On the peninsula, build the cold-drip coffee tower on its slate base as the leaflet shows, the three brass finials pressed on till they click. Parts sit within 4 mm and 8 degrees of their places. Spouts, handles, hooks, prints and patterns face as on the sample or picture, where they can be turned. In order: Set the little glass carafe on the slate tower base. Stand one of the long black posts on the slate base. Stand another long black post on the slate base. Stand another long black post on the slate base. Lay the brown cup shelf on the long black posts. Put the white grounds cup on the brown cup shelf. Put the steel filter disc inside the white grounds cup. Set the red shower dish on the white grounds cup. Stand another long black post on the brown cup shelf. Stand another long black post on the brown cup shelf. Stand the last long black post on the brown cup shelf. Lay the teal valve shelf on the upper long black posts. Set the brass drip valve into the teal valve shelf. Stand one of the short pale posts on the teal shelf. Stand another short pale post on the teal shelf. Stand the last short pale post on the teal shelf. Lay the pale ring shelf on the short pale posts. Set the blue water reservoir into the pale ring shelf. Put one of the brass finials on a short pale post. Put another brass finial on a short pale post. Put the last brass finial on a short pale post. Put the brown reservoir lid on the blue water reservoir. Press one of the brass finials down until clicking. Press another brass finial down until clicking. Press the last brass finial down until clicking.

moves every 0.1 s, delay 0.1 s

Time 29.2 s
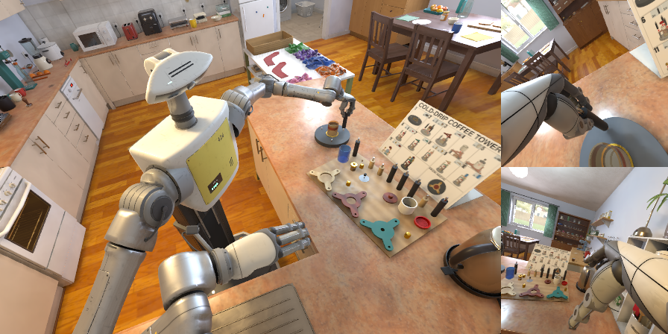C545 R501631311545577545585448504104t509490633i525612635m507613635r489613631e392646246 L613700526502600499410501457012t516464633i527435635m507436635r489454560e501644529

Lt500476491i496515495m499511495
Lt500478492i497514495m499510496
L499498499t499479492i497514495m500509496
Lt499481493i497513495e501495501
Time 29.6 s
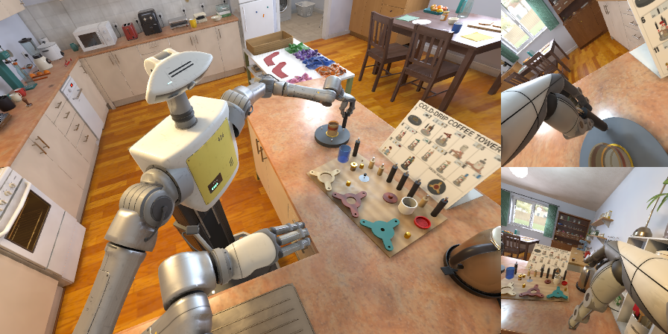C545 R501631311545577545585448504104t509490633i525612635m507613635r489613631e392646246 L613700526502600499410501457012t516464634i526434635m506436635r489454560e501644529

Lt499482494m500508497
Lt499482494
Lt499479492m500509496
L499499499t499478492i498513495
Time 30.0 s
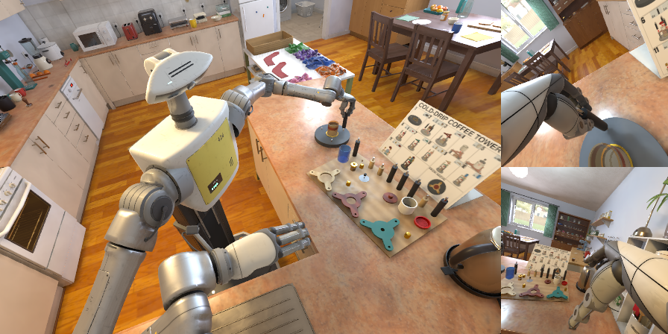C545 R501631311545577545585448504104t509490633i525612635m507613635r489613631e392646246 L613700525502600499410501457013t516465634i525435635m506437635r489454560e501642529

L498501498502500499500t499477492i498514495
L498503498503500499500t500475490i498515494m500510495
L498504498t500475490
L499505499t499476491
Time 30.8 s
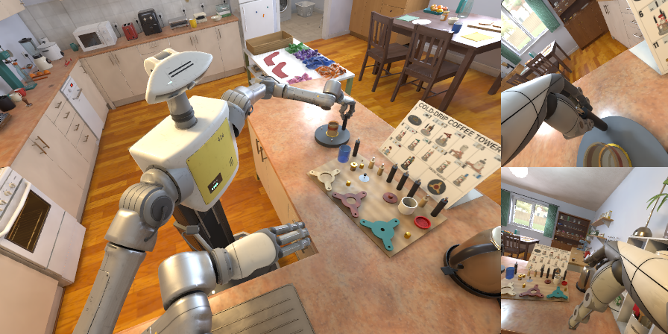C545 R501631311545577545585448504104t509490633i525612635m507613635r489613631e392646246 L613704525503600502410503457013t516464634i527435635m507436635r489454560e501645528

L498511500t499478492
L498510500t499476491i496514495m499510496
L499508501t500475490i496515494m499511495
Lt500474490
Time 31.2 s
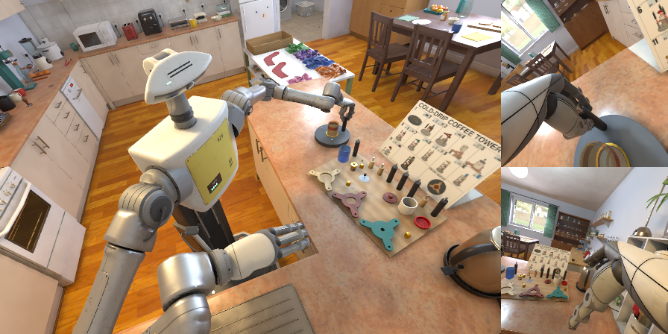C545 R501631311545577546585448504104t509490633i525612635m507613635r489613631e392646246 L613706525503600502410503457012t516464633i526435635m506436634r489454560e501648527

Lt500473490i497516494
Lt500471488i497517493m500512494
Lt500471488i497518493m500513494
Lt500471488
L498504501t500485495i498509497m500507497
L498501500t500500501i499500500m499500500
L498499500t500501500i500499500m500499500
hold
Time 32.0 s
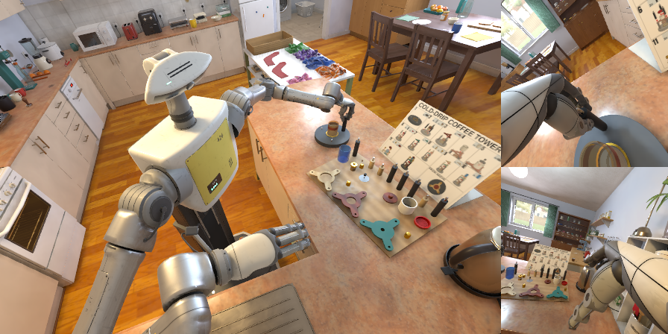C545 R501631311545577546585448504104t509490633i525612635m507613635r489613631e392646246 L613706525503600502410503457014t516465634i525434635m506436634r489454560e501647527

L498498501t500500499i500499500m500499500
Lm500499500
L499495500t499504500i500495500m500494500r500500501
L499490499t499509500i500490499m501490500r500502505
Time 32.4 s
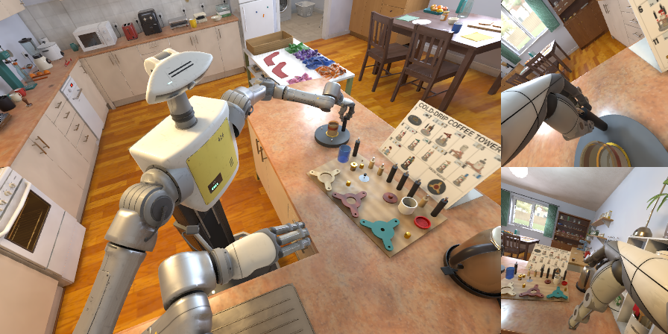C545 R501631311545577545585448504104t509490633i525612635m507613635r489613631e392646246 L613706525502600502410503457017t516467634i526432635m506434635r489454560e501647528

L499482499t498512501i500488500m501488501r500503507
L498474500t498512500i500489500m501488501r500503507
L498468498t498511500i500490500m500488500r500501506
L498468494t499507500m500492500
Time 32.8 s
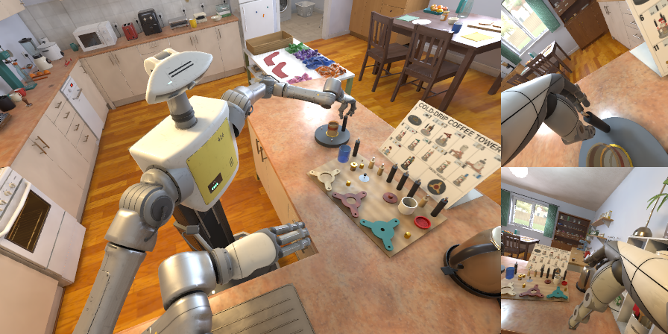C545 R501631311545577545585448504104t509490633i525612635m507613635r489613631e392646246 L613699525503600502410503457041t514478634i526420635m507422635r489457567e501643529

L499474486500502500500
L500482476500504500500t500501500r500500501
L501490465500506501500e509492499
L501497456499508501500e512495497
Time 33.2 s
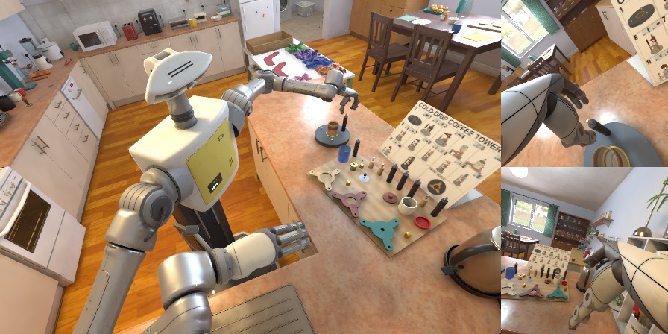C545 R501631311545577545585448504104t509490633i525612635m507613635r489613631e392646246 L613689519503600502409503459055t513485634i526414635m507414635r489457571e501638530

L501501450499509501500
L500504449499510501500
L500507450499510501500
L500509451499509501500
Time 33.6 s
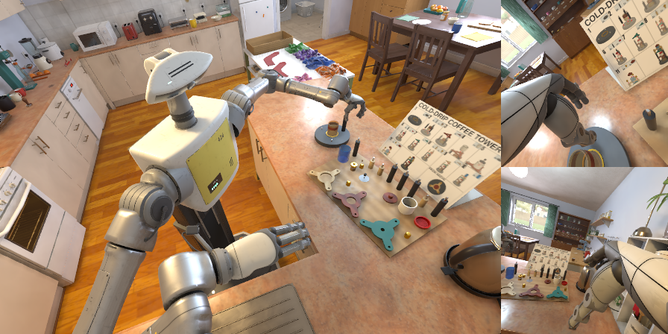C545 R501631311545577545585448504104t509490633i525612635m507613635r489613631e392646246 L614689499501600501404502471055t513485634i526414635m507414635r489457571e507638528

L500510456499508501500
L500509463499507500500
L500509472499505500500
L499507481499503500500
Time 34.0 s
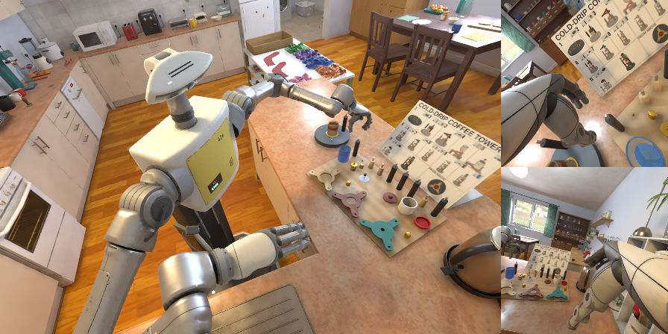C545 R501631311545577545585448504104t509490633i525612635m507613635r489613631e392646246 L614694481500600501402500482055t513485634i526414635m507414635r489457571e513642524

L499504490
L498502496
hold
hold
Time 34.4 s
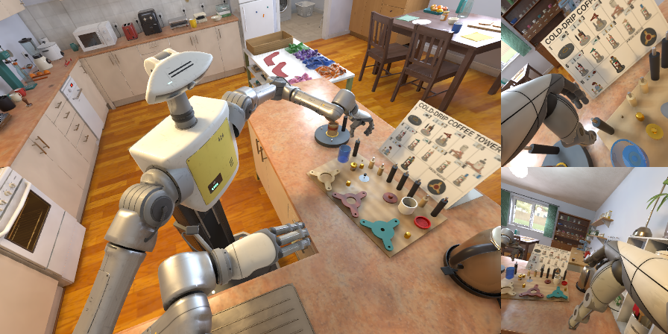C545 R501631311545577545585448504104t509490633i525612635m507613635r489613631e392646246 L614696475500600500401500485055t513485634i526414635m507414635r489457571e515645522

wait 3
L499499501
hold
L499499501
hold
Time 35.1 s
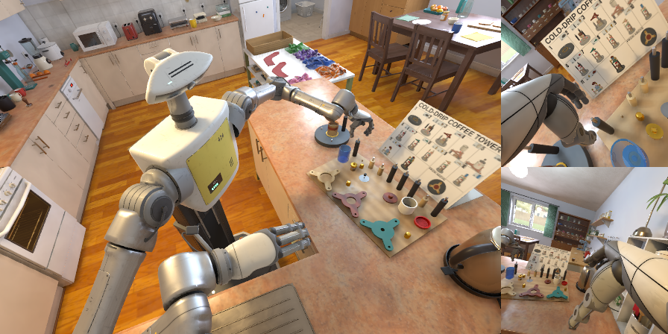C545 R501631311545577546585448504104t509490633i525612635m507613635r489613631e392646246 L614696476500600500401500485055t513485634i526414635m507414635r489457571e515645522

hold
L498508499t500498500i500502500m500502500
L498517499t501495500i500505500m500505500e500509497
L498522499t501491500i500508500m500508500
L498521500t502489500i500510500m500510500
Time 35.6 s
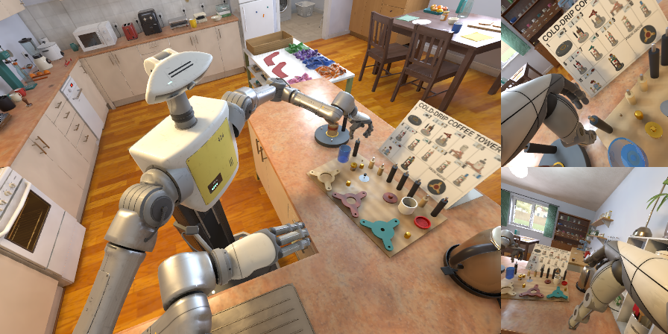C545 R501631311545577546585448504104t509490633i525612635m507613635r489613631e392646246 L614700475500600500401500485051t513483634i526416635m507416635r489457571e515647522

L498519500t502490500i500511500m500511500
L498516500t502490500i500511500m500511500
L499512500t501491500i500510500m500507500
L499508500t501496500i500504500m500505500
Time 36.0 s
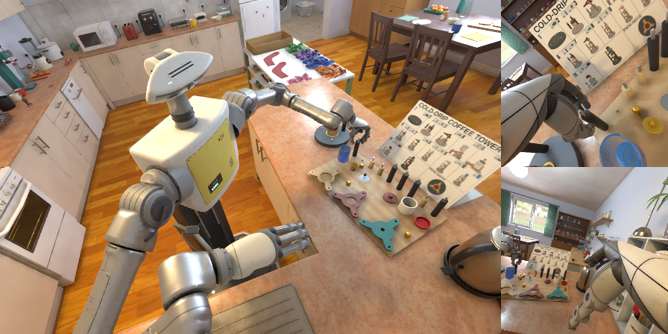C545 R501631311545577545585448504104t509490633i525612635m507613635r489613631e392646246 L614709475500600500401500485026t515471634i526429635m507429635r489457571e514652520

Lt500498500i500504500m500504500
Lt500496499m500503499
L499499500t502481493i498509497m500508496r500499498
Lt504468486i497514494m499514492r500500497
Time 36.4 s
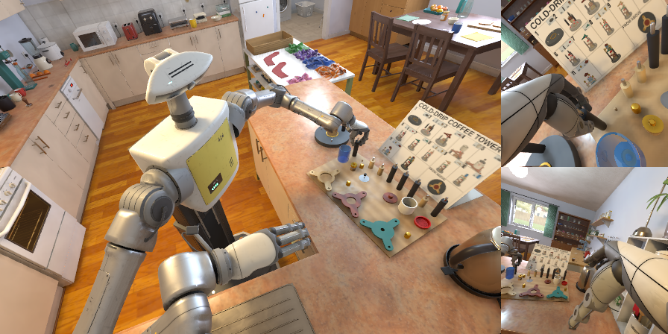C545 R501631311545577545585448504104t509490633i525612635m507613635r489613631e392646246 L614711475500600500401500485017t516467634i526434635m507434636r489457571e513654520

Lt504466484i497516493m499516492r500500497
Lt504467485i497517493m499517492r500500497
L498498500t503468485r500500497
L498493500t503468485r500500497
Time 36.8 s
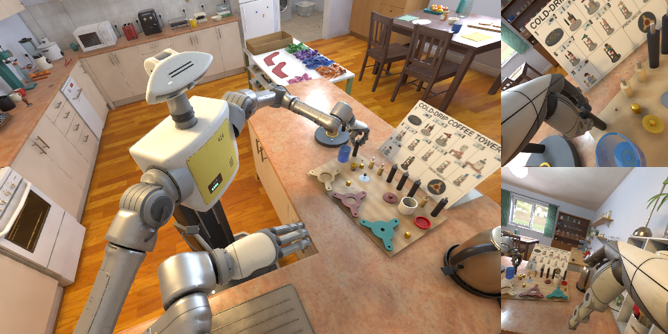C545 R501631311545577546585448504104t509490633i525612635m507613635r489613631e392646246 L614711475500600500401500485012t516463633i525435635m506434635r489457567e513654520

L498486501t503468485r500499497
L496477505t503468485i498518493r500499497
L493471510500499500500t503468485r500499497
L488467521500497500500t502468485
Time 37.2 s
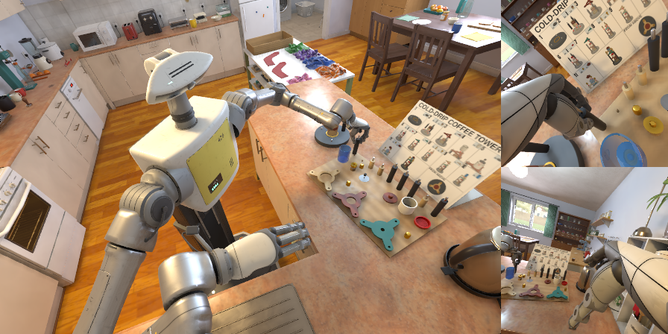C545 R501631311545577546585448504104t509490633i525612635m507613635r489613631e392646246 L614706476500600500401500485012t516463633i525435635m506434635r489456563e513651521

L482467531500495500500t502468485r500499498
L478468537500494500500t502468485
L477470539501493500500t502468485r500498499
L477471541501492501500t502468485
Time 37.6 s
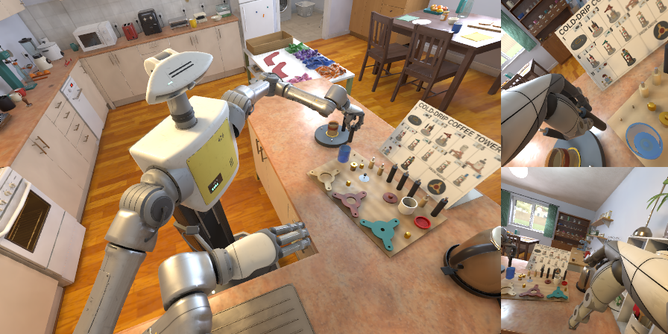C545 R501631311545577546585448504104t509490633i525612635m507613635r489613631e392646246 L607693488501600499402501479012t516463633i526435635m506434635r489455561e505640528

L477473542501492501500t502468485
L477478541500493500500t502468486e470492509
L477484541500493500500t502469486
L476493544501492500500t502468485
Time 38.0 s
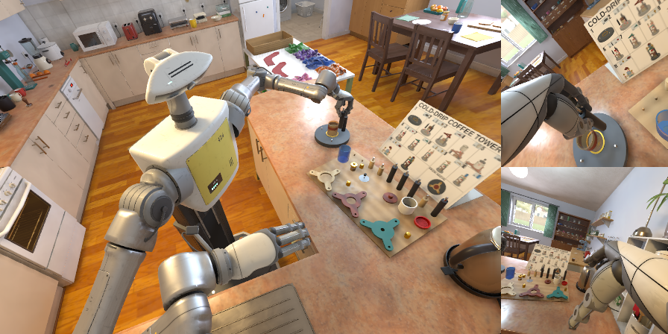C545 R501631311545577546585448504104t509490633i525612635m507613635r489613631e392646246 L598682505501600500405501468012t516463633i526435635m506434635r489453560e491635533

L475501545501491500500t501469486i497517493
L477505540501492500500t501469486m500516492
L480508534501494500500t501470487i497516494
L485517525501495500500t501470487e483506500
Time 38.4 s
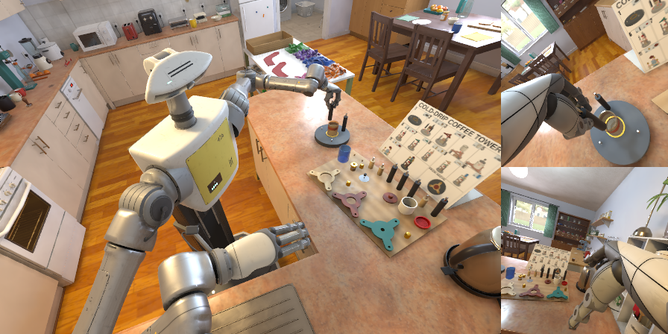C545 R501631311545577546585448504104t509490633i525612635m507613635r489613631e392646246 L589681523501600500409501458012t516463633i526435635m506434635r489453560e479637535

L490527518t501470487
L493532512500498500500t501470487
L494531509t500470487m500516493
L495524506t500471487
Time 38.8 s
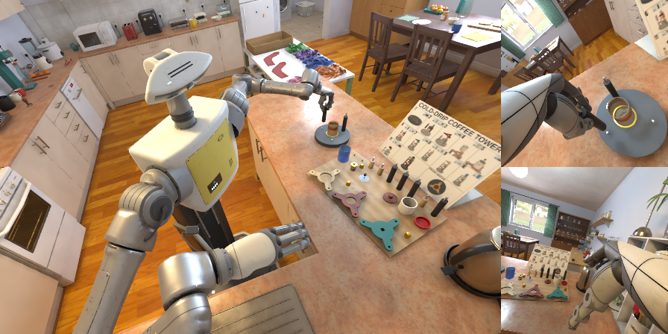C545 R501631311545577546585448504104t509490633i525612635m507613635r489613631e392646246 L584691532501600500412501453012t516463633i525435635m506434635r489453560e473642534

L496516504t500471488m500515493
L497507502t500472488
L498502500t500472488i498515494
Lt499473488
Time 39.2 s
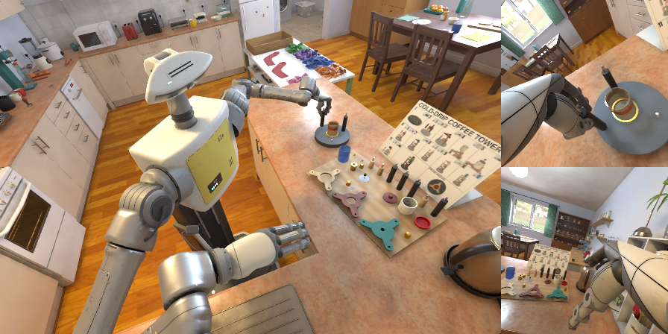C545 R501631311545577545585448504104t509490633i525612635m507613635r489613631e392646246 L583699534501600500412501453012t516463633i525435635m506434635r489453560e471646533

Lt499473489m500514493
Lt499473489
Lt499473489m500515493
L498499499t499473489
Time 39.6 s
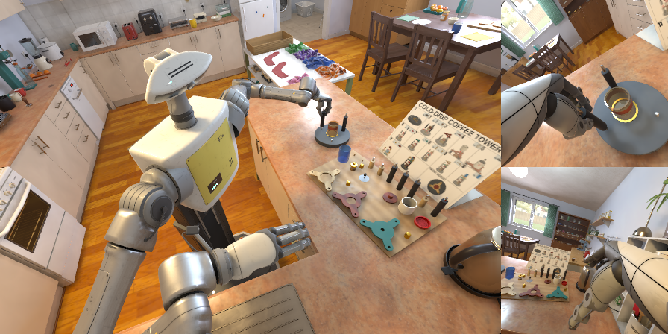C545 R501631311545577545585448504104t509490633i525612635m507613635r489613631e392646246 L583700534501600500412501453012t516463633i526436635m506434635r489453560e471646533

L498501498501500499500t499473489
L499504498t499473489i497514495m499514493
L499505499t499473489i497513495
L499505500t499474489
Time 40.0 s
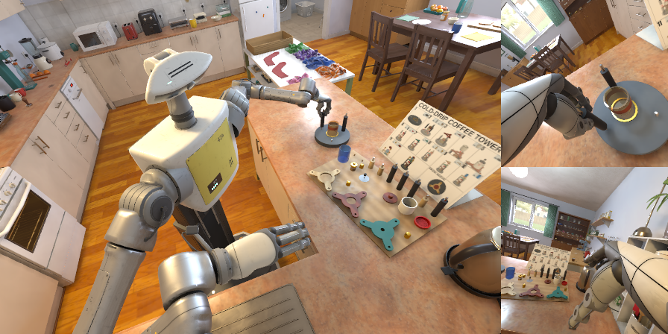C545 R501631311545577545585448504104t509490633i525612635m507613635r489613631e392646246 L583701533502600501412502453012t516464633i527436635m507434635r489453560e471648533

L498505501t499474489
L498507500t499474489
L498510500t499472488i497514494m500515493
L499511500t499471488i496515494
